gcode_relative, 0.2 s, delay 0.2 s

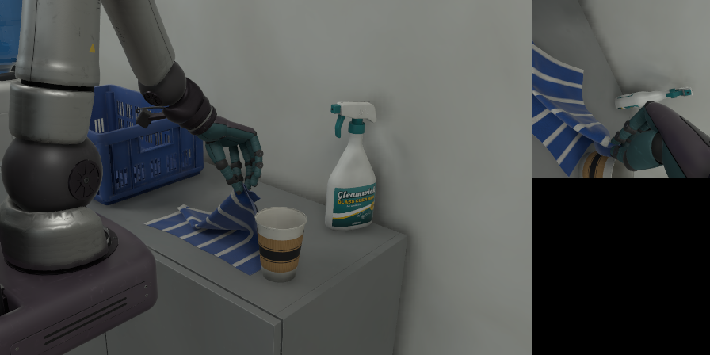R 433 40 147, 5 -44 -90, 99 13 -1, 0, tips 15 37 125, 21 49 125, 4 47 126, -13 47 122, -27 49 109. Camera -257 -625 544, 70 61 -37, 67 -75 2

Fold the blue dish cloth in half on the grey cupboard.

G91 G1 X-16.5 Y-5.1 Z-13.0
